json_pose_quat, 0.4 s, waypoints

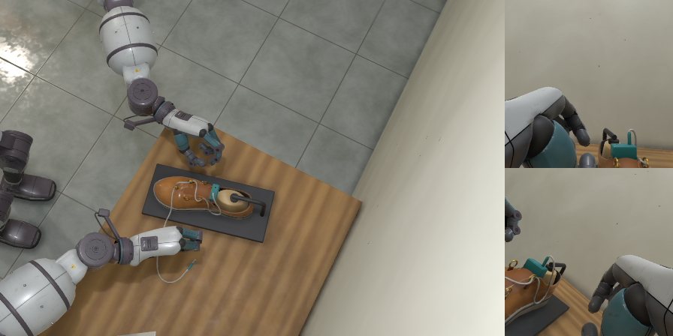R 788 -190 100, 51 20 -84, 81 22 55, 6, tips 24 39 134, 26 78 135, 9 54 92. L 792 24 113, 55 -61 -57, -79 -16 -59, 3, tips 24 -41 133, 27 -75 135, 8 -55 93. Base. Camera 935 -516 1613, -2 35 -94, 98 19 5
{"right": {"position": [0.788, -0.190, 0.100], "rotation": [0.150, 0.576, 0.766, 0.243], "gripper": 0.006, "thumb": [0.024, 0.039, 0.134], "index": [0.026, 0.078, 0.135], "middle": [0.009, 0.054, 0.092]}, "left": {"position": [0.792, 0.024, 0.113], "rotation": [0.007, 0.604, -0.648, 0.465], "gripper": 0.003, "thumb": [0.024, -0.041, 0.133], "index": [0.027, -0.075, 0.135], "middle": [0.008, -0.055, 0.093]}, "base": [0.000, 0.000, 0.000]}

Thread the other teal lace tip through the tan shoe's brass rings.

{"right": {"position": [0.789, -0.221, 0.085], "rotation": [0.017, 0.715, 0.654, 0.247], "thumb": [0.025, 0.040, 0.133], "middle": [0.009, 0.054, 0.093]}}
